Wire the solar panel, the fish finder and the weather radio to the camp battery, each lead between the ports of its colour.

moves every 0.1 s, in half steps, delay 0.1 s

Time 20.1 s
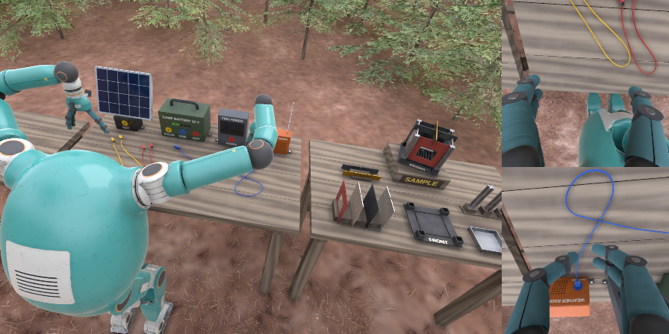C543 R522697488500600501401500514020t500481645i512518647m488518647e518642412 L348678482500600500599500485126t500575645i512426647m488426647e276639474

R491442403
R490444408
R490448416
R493460436
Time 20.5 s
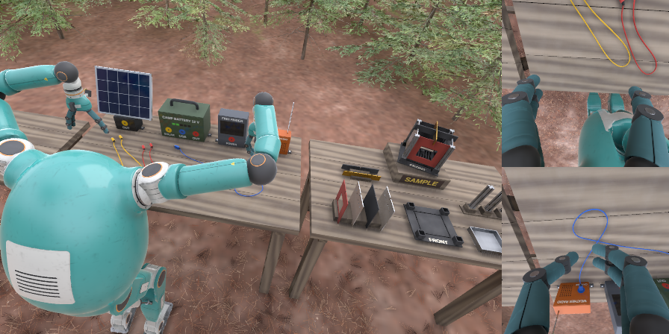C543 R520684467500600501401500514020t500481645i512518647m488518647e519639393 L348678482500600500599500485126t500575645i512426647m488426647e276639474

R496474458
R499488480e499506488
hold
hold
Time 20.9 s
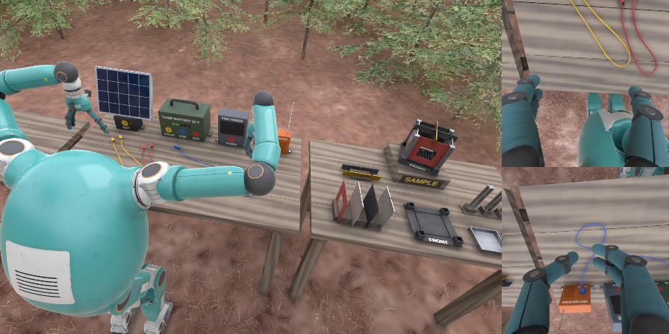C543 R519678457500600500401500514020t500481645i512518647m488518647e517639384 L348678482500600500599500485126t500575645i512426647m488426647e276640474

hold
R500500500
B494500500
B485500501
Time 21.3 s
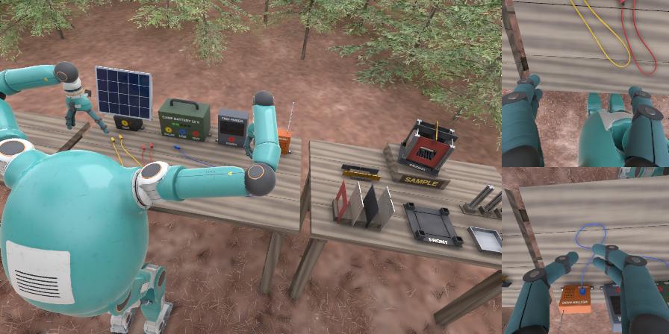C543 R519678457500600500401500514020t500481645i512518647m488518647e518640384 L348678482500600500599500485126t500575645i512426647m488426647e276640474

B482500501
B488500501
B496499500
B501497500
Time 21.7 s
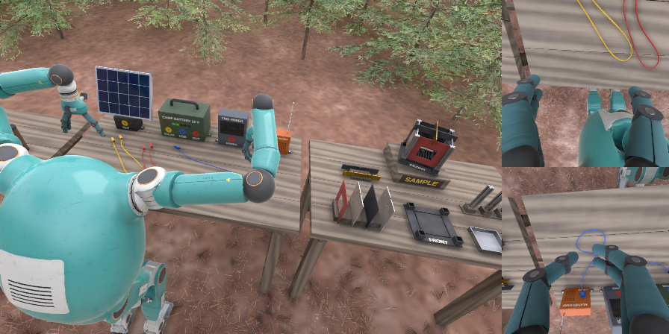C543 R518677450500600500401500514020t500481645i512518647m488518647e517639379 L347677474500600501599500485126t500575645i512426647m488426647e275640468

B502495500
B501492500
B500490500
B499488500
